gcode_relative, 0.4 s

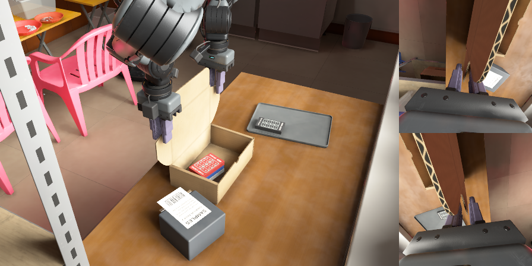R 284 -167 195, 0 1 -100, 98 -22 0, 20. L 344 104 196, -1 -2 -100, -98 22 0, 20. Base. Camera 20 789 761, 25 -76 -60, -95 -31 -1

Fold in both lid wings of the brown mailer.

T1 G91 G1 X0.1 Y-0.3 Z-5.5
T2 G91 G1 X-0.2 Y0.0 Z-5.5
